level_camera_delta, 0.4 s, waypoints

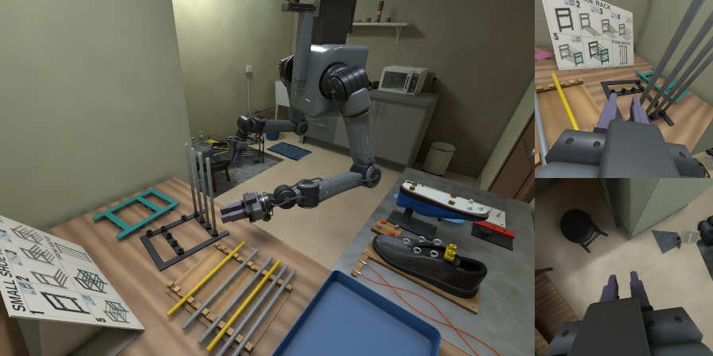R -159 599 1204, -28 96 -10, -51 -6 86, 24. L -124 515 628, -95 24 -20, -23 -8 97, 26. Base. Camera 644, 2 51 86, 100 -3 0

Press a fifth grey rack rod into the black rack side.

R500500500 L498526451518472463497 B500500500
